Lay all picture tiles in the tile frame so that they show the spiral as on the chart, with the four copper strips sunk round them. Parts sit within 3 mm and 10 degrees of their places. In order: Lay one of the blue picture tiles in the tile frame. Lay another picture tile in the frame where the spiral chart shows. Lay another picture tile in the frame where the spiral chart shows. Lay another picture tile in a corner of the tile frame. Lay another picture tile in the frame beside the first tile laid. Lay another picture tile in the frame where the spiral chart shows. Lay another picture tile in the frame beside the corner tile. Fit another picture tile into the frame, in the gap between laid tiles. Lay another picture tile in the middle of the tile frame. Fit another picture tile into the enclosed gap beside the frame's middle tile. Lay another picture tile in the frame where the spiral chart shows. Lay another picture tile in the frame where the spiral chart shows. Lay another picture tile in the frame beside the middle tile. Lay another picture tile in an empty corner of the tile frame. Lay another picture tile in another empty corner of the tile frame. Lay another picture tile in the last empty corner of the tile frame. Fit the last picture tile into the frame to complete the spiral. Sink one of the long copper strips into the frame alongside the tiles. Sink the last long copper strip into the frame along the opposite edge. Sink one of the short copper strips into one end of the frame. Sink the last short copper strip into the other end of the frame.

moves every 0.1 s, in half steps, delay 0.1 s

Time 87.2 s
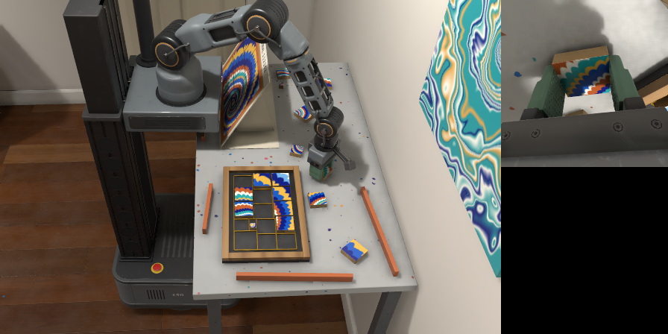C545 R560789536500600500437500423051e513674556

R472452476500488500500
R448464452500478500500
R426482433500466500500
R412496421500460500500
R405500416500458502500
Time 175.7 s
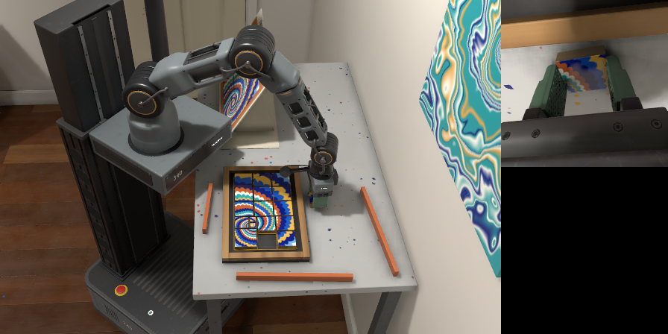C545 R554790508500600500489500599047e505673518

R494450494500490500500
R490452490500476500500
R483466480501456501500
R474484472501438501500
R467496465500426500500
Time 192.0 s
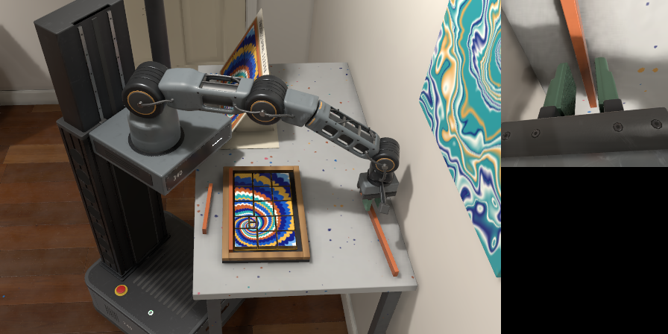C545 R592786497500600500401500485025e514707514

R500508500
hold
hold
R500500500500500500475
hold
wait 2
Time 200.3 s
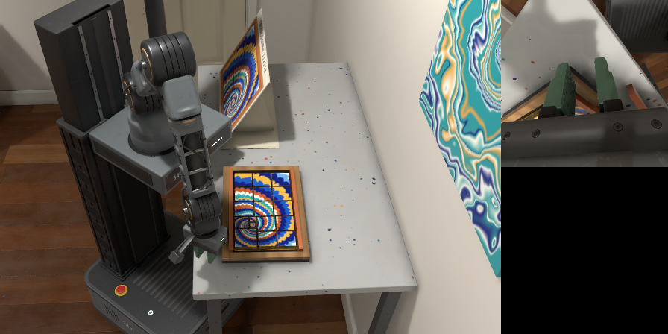C545 R477780450501600500412501547025e461655483

B482500498
B478500497
B485500498
B492500504
B490500517
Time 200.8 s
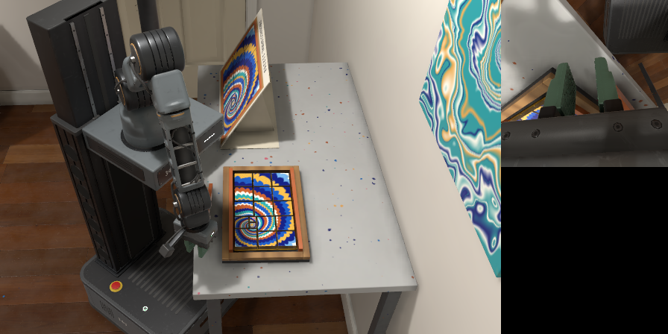C545 R471780455501600500412501547025e455655487

B482499535
R497498506 B474499550
B469498561
B465498567
R500498500 B462497572
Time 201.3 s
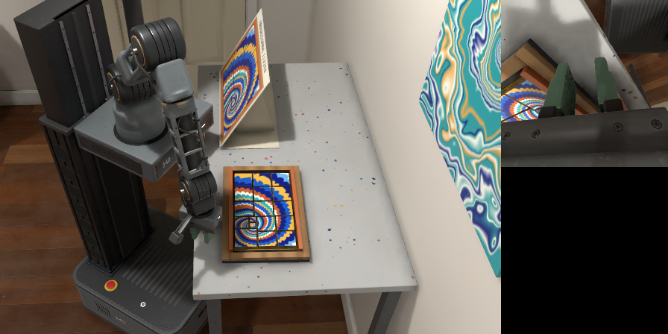C545 R474780468501600500406500535025e454655498

B463498570
B465498565
R502502499 B470498555
B476499544
B484499529
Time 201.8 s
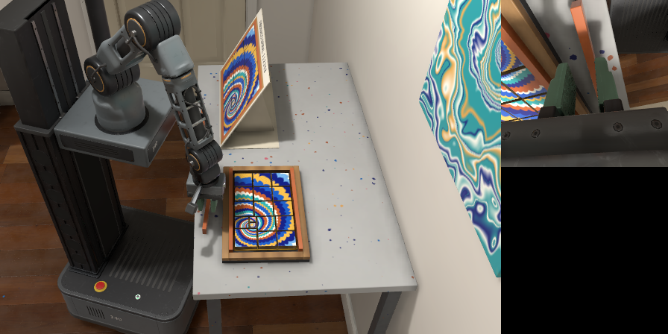C545 R475780493501600500401501511025e448655518

R501500497 B493500513
hold
R499500498
hold
hold
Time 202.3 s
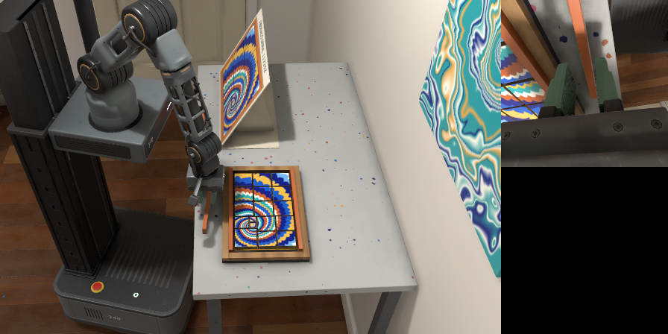C545 R475780498501600500400501506025e446654521

hold
R501518502
R501534504
R501540502
R500534500
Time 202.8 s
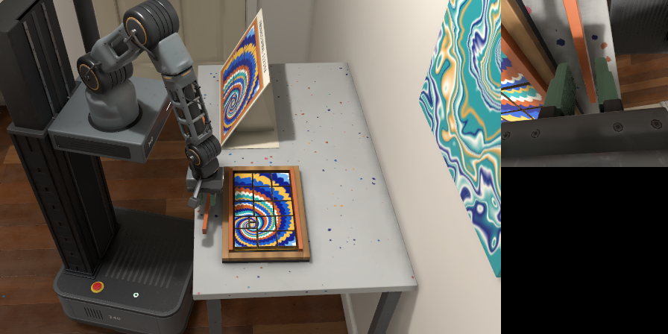C545 R475784499501600500400500506025e448657520

R500524500
R500514500
hold
R500500500
R500498500498500501475
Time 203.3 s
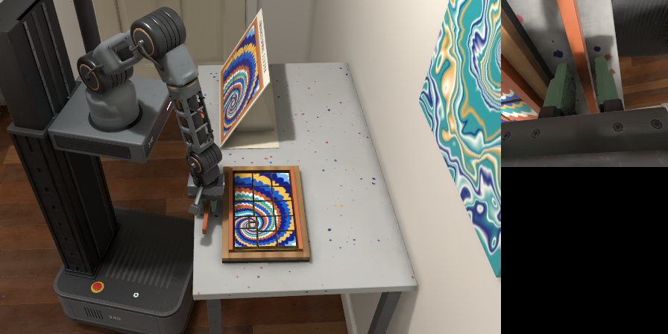C545 R475789499501600500400500506025e451661518

hold
R500500500500500500500
hold
hold
hold
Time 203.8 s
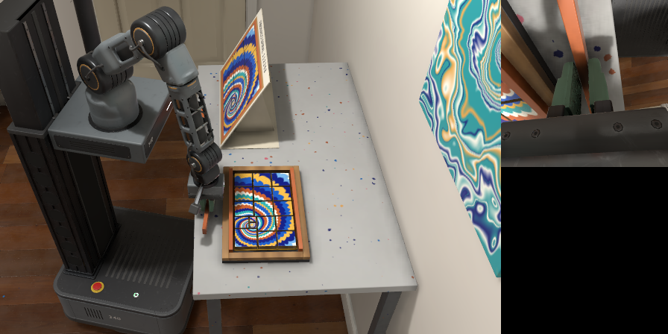C545 R475789499500600500400500506011e451661518

hold
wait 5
R499482503
R499464503
R500452500
R503452497500502500500
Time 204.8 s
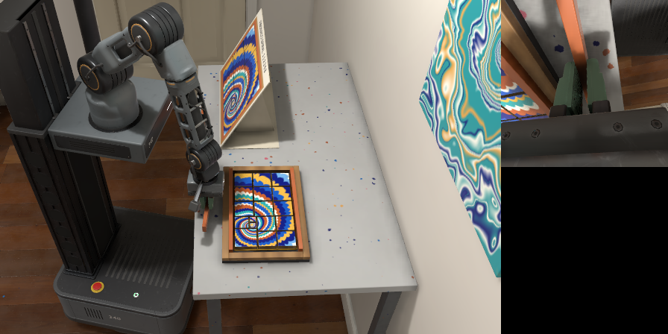C545 R475786499501600500400501506010e449658520

R512458487500512500500
R525466475501526502500
R548480453501550502500
R567494435500570500500
R580500424500582500500
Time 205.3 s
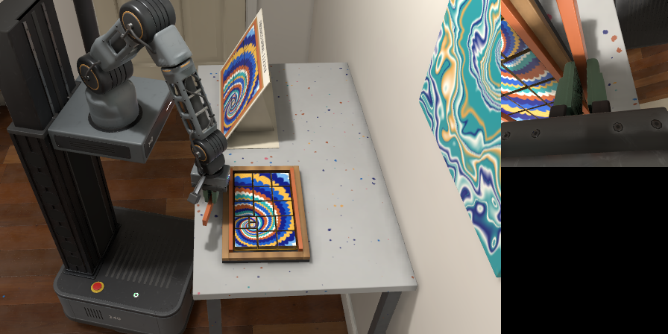C545 R480776494500600500403500526010e446654522

R584500418499590498500
R585502416497592499500
R586504417498590501500
R583506421500586500500
R574510426499580498500
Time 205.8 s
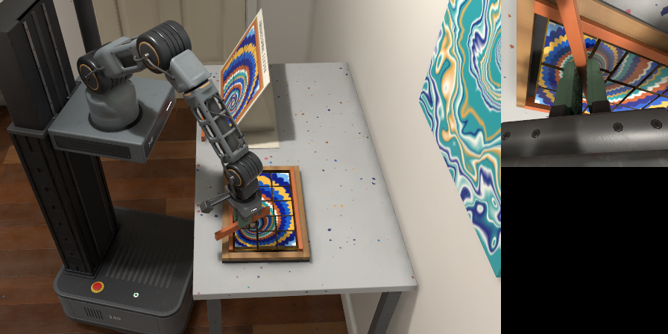C545 R502776473499600500451500587010e455669513

R556512444497560499500
R536512467497538499500
R518508485499518498500
R505502496500506500500
hold
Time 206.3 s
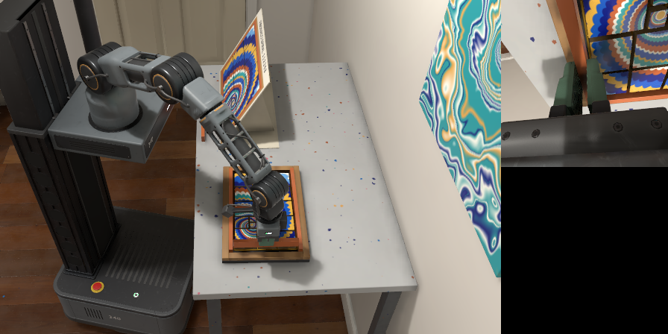C545 R515778460500600500497500600010e460685507

hold
R501506502
R501510502499500498500
R501516502
R498518501
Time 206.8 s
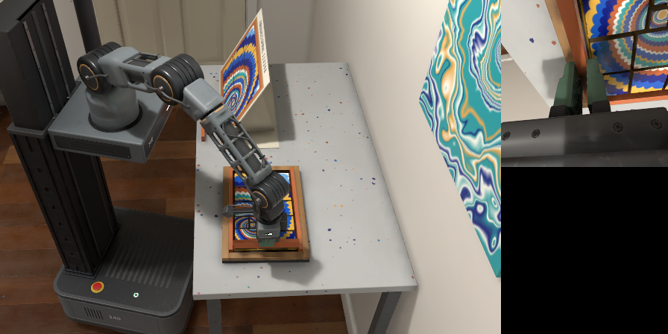C545 R515779461500600500497500600010e461685507

R498518501
R500516500
R501512497
R501508497
R499506498
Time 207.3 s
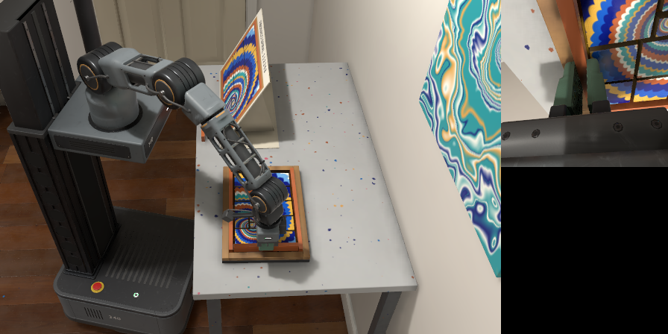C545 R515783461500600499497501600010e461688507

R500508500
R500510500
R500508500
hold
hold
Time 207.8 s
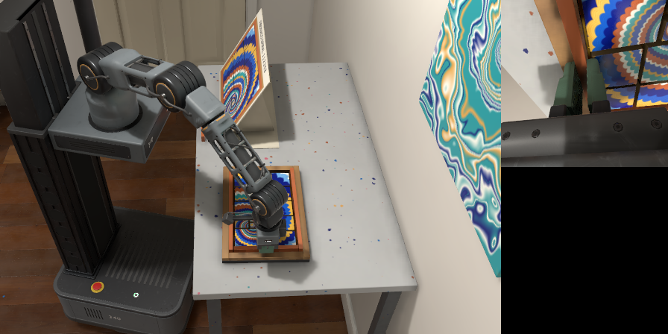C545 R515785460500600500497500600010e462690506

hold
R500500500500500500510
R500500500498500501507
hold
hold
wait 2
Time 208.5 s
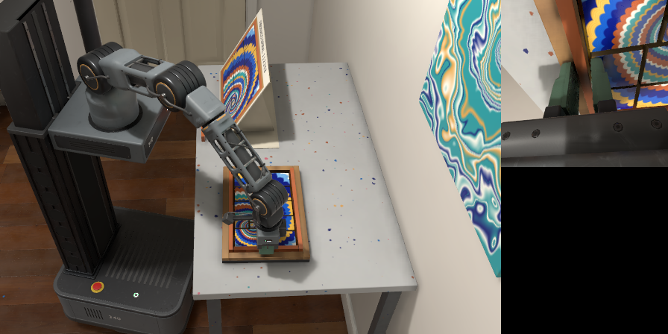C545 R515786460500600499497501600017e462689507

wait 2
R500486500
R499474503500500500508
R493470516500496500500
R483476534502488499500
R469484564502476499500
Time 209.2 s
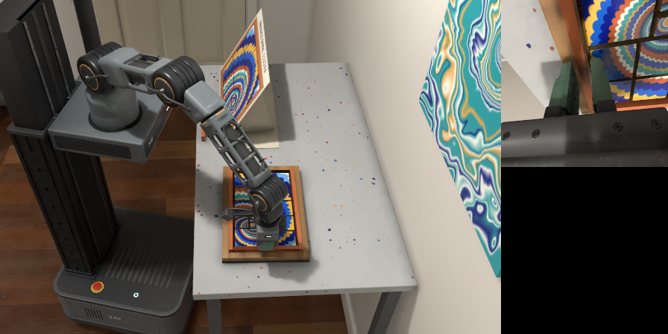C545 R515781462500600499496501600017e461685508

R455494590501468502500
R447498608501462502500
R443500614500458500500
R440498617500456500500
R442496617501456502500
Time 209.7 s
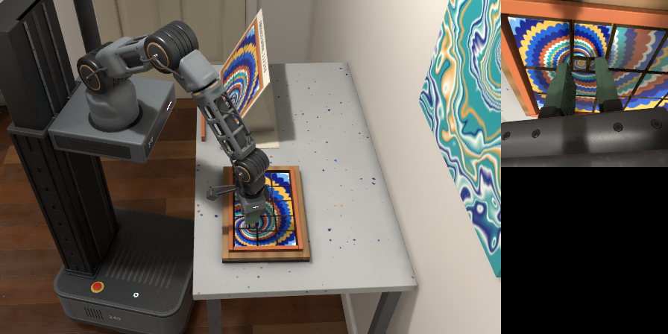C545 R503780485501600499467501594025e457667518

R443494619501456502500
R445492618503456501500
R447492619503456501500
R450492620500454500500
R452494621500454500500
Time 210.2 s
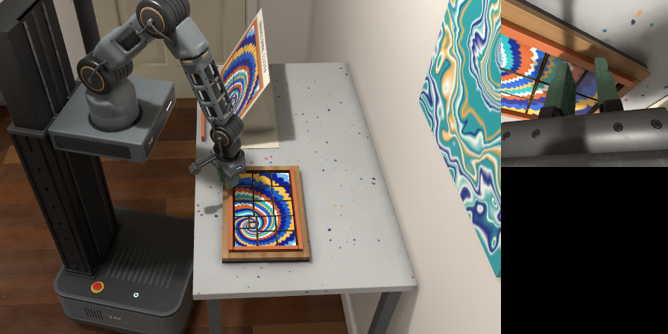C545 R488778516500600499433501574025e453654533

R455494622501454502500
R458496624503456501500
R462500624503456501500
R465502627502456499500
R470504627500456500500
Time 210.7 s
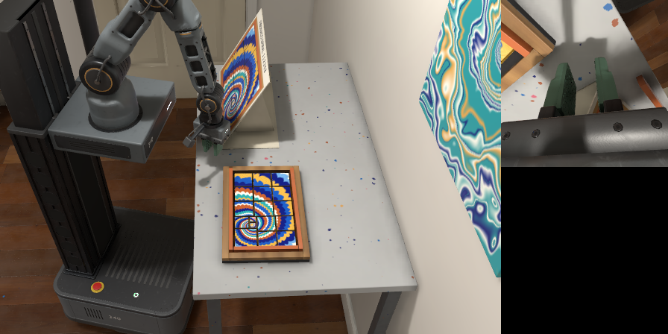C545 R476777548500600499409501541025e450647551

R472506627501460502500
R474510626503462501500
R477510623503464501500
R482510614502468499500
R486508587502478499500
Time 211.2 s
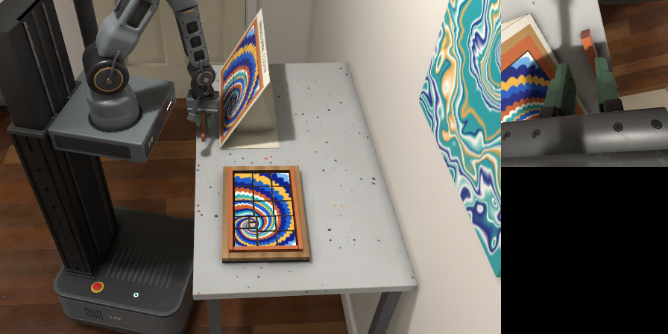C545 R468779581501600499400501506025e448648573

R492506557503486501500
R497504527501494502500
hold
hold
R501500502
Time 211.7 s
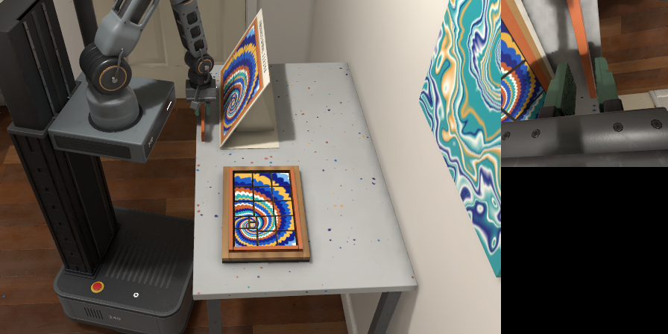C545 R466780594500600499400500494025e446650581

R501502502
R500516500
R499532498
R499538498
R500534500
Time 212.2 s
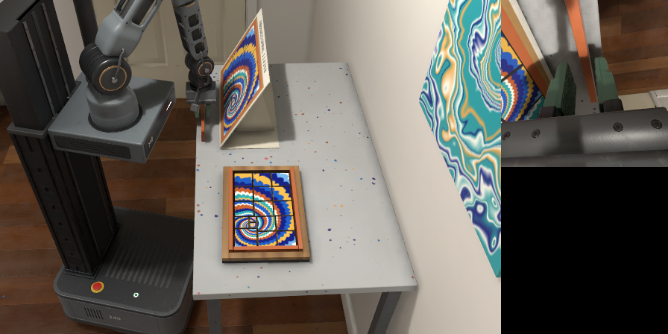C545 R466785594500600500400500494025e450654584

R500524500
R500514500
hold
hold
R500500500500500500475
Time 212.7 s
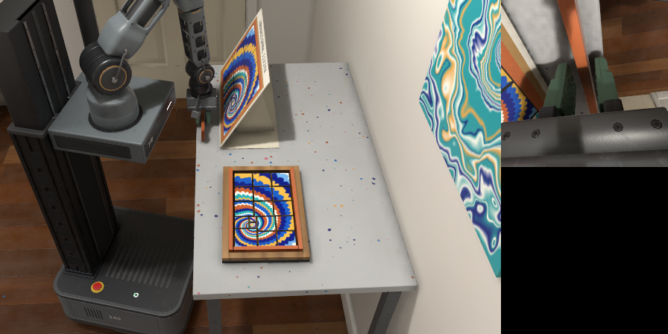C545 R466789594500600500400500494025e453657586

hold
hold
hold
hold
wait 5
R500482500
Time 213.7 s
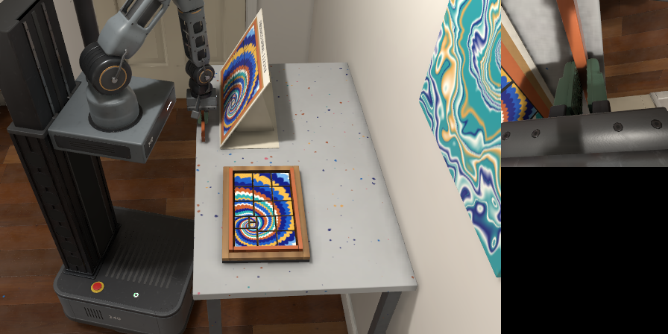C545 R466789594500600500400500494010e453657586

R500464500
R497452499
R501450497
R505456485500494500500
R510466466500486500500
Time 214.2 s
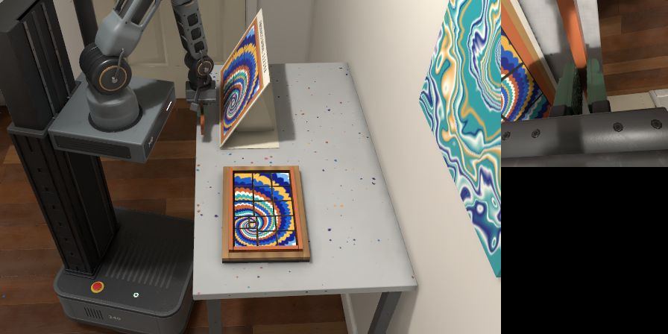C545 R466780594500600500400500494010e446650581

R520482434500474500500
R527494410500462500500
R535500396500454500500
R543500394500450500500
R550500395498446501500
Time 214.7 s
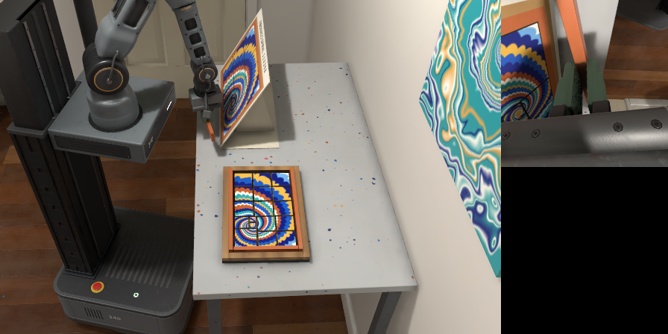C545 R472776576500600501405501467010e446646568

R554500400497444499500
R564500405499438498500
R573500412499434498500
R584502418497428499500
R593504425497422499500
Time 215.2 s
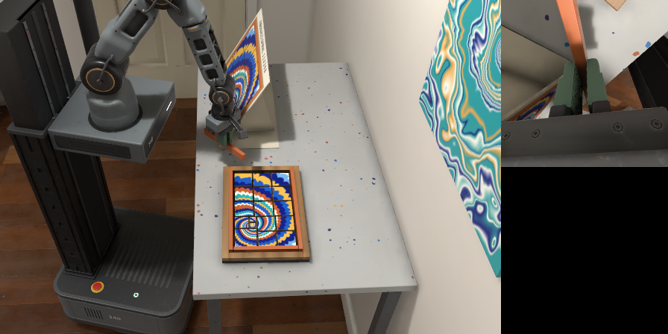C545 R487775550501600501435501424010e452649552

R598508432500422500500
R597510441500426500500
R576512458499442498500
R550512474499462498500
R525508488499482498500
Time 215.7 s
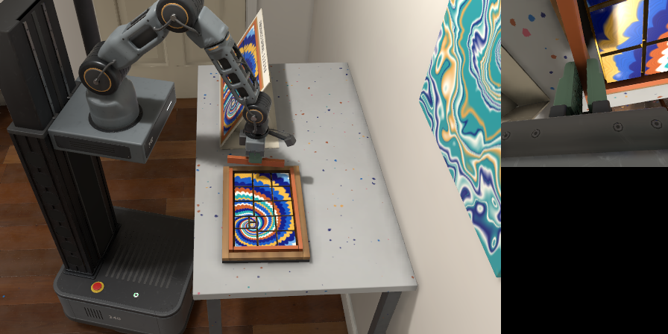C545 R511777534500600501494501400010e462659544

hold
hold
hold
R497500499500500504500
R496502500498500507500
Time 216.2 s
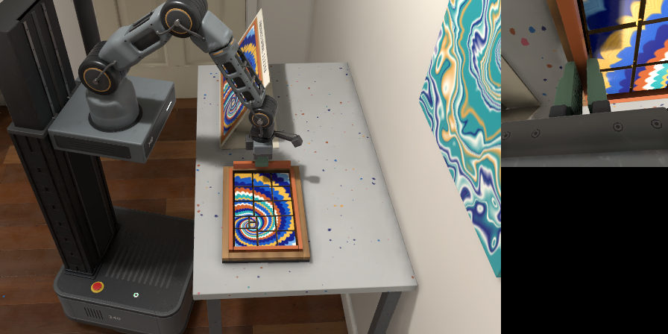C545 R514778533501600501502500400010e464661543

R497506499
R498510501501500502500
R500510500
R504506500
R503504501500500496500
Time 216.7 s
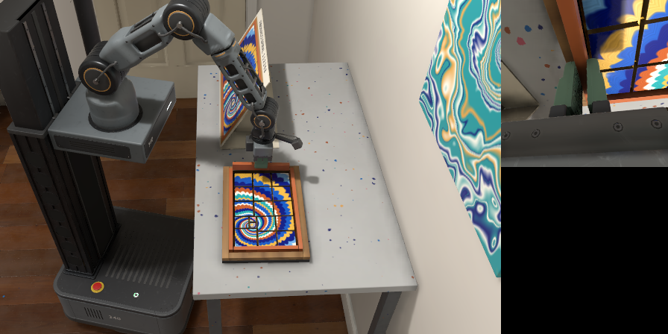C545 R513780532497600500503500400010e465663543

R500506500499500492500
R497514499
R500520500
R501516502
R501510502
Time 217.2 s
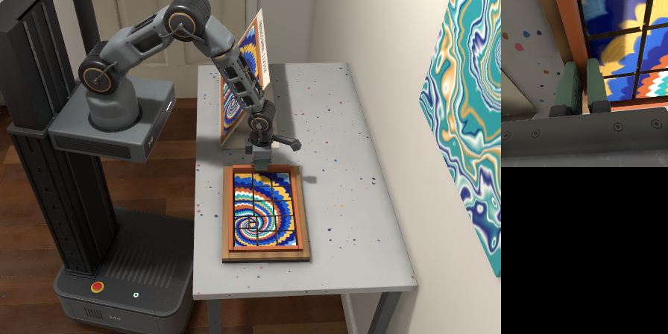C545 R513783533501600500503500400010e466665542

R501506502
R501508502
R500508500
R498508501
R498506501
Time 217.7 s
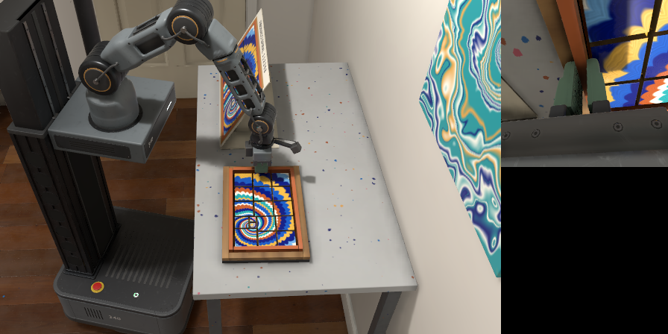C545 R514785533501600500502500400010e467666542

hold
hold
R500502500502500499510
R500502500502500499507
hold
hold
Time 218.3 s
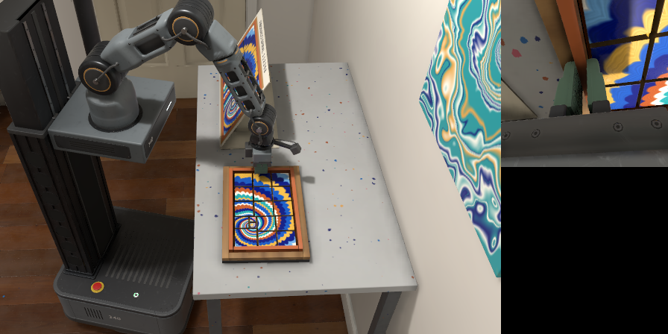C545 R513786533501600500502500400010e467666542

hold
hold
hold
hold
R500484500
R499468496500500500540
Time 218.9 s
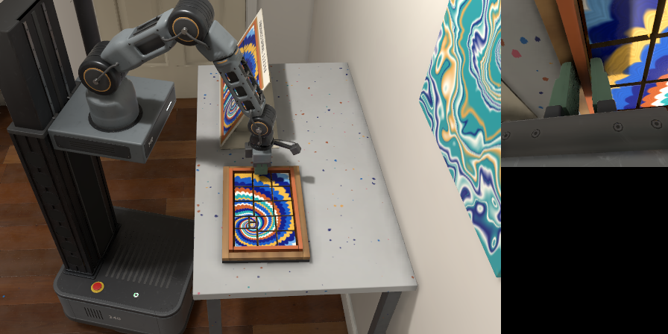C545 R513786533501600501502501400017e468666542

R496456484500500500540
R490450468500500500540
R479446440500500500540
R471446413500500500533
R466446395
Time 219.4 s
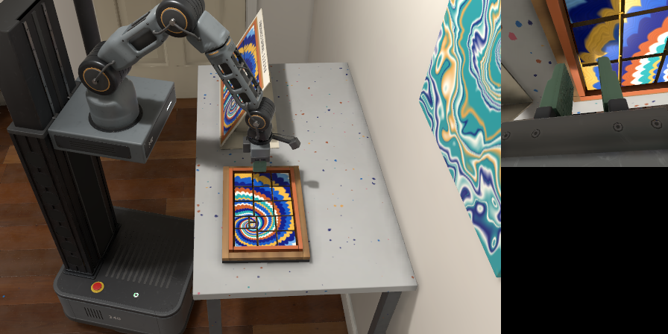C545 R511775526501600500503500400036e461659540

R462446390
R461446388
R462450390
R465458391
R466470402
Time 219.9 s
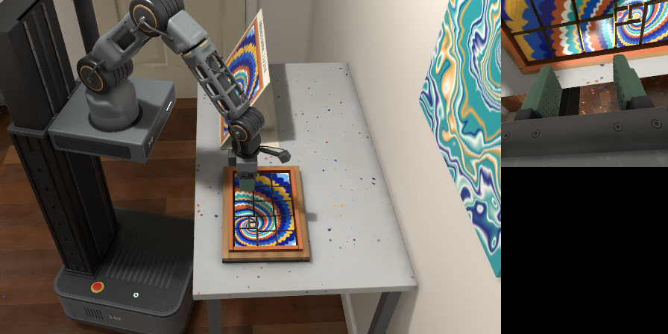C545 R501761498501600501502501400060e449653529

R476484426498500501500
R486496452
R494500479
hold
hold
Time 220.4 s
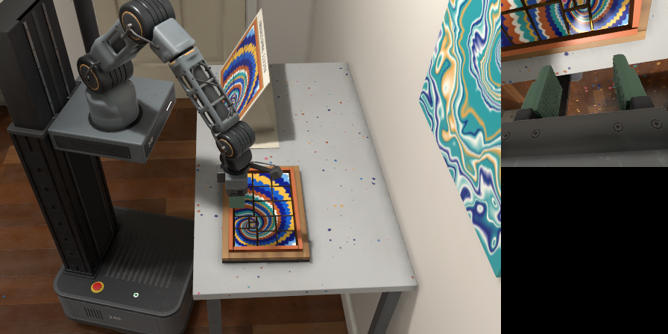C545 R496757481501600500503500400060e445653522

R500500500
hold
hold
hold
hold
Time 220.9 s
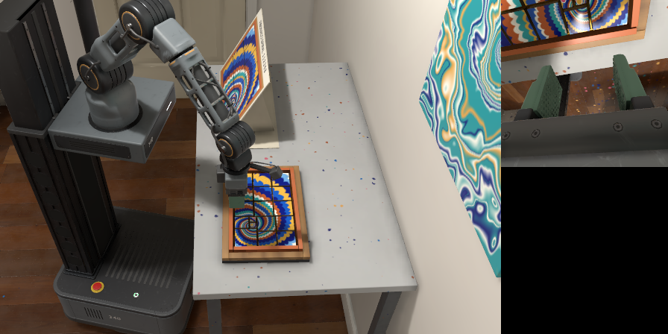C545 R496756481501600500503500400060e445653522

hold
hold
hold
hold
hold
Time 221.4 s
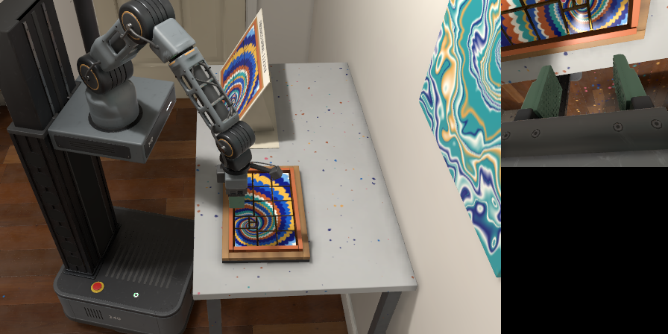C545 R496756481501600500503500400060e445653522

done
